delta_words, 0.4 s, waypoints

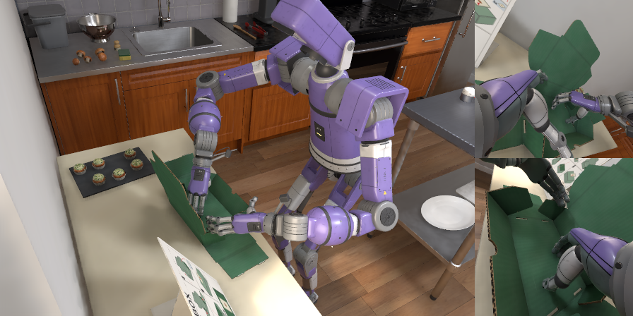R -77 905 923, 0 100 -1, -18 -1 -98, 60, tips 14 8 124, 21 83 125, 4 81 125, -12 84 122. L 19 824 834, -46 27 85, 86 -8 50, 96, tips 15 36 107, 21 -129 107, 4 -131 108, -10 -137 98. Base. Camera 1772, 3 60 80, 100 -5 0

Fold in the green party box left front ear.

R left 1 down 16 away 3 tipaway 0 close 15t501507500i500499500m500501501r500500500 L right 7 down 13 away 9 tipnear 1 cw 1 tipleft 3t500500500i500501500m500501500r492500500 B500500500
